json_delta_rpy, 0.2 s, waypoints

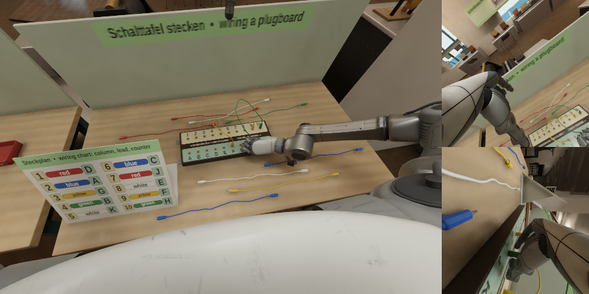R 504 -216 851, 80 17 -58, -17 98 5, 13, tips 16 30 122, 18 70 123, 7 47 73, -11 46 64. L 553 -106 1361, 0 0 -100, -100 0 0, 73, tips 9 10 133, 16 -112 134, 6 -47 80, -11 -44 71. Base. Head -10 59. Camera 122 -15 1497, 50 -9 -86, -18 -98 0

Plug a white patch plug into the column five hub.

{"right": {"position": {"x": -0.3, "y": -0.1, "z": -0.1}, "grip": 0.13, "thumb": {"thumb_x": -0.5, "thumb_y": 0.3, "thumb_z": 0.0}, "index": {"index_x": -0.2, "index_y": 0.6, "index_z": 0.0}, "middle": {"middle_x": -1.0, "middle_y": 0.1, "middle_z": 6.4}, "ring": {"ring_x": 0.0, "ring_y": -1.1, "ring_z": 5.2}}, "left": {"position": {"x": -0.1, "y": -0.1, "z": 0.0}, "rotation": {"roll": 0.0, "pitch": -0.1, "yaw": 0.0}, "thumb": {"thumb_x": 0.0, "thumb_y": -0.2, "thumb_z": 0.1}, "index": {"index_x": -0.2, "index_y": -0.3, "index_z": 0.7}, "middle": {"middle_x": 0.1, "middle_y": -0.5, "middle_z": 0.3}, "ring": {"ring_x": 0.1, "ring_y": 0.5, "ring_z": 0.5}}}
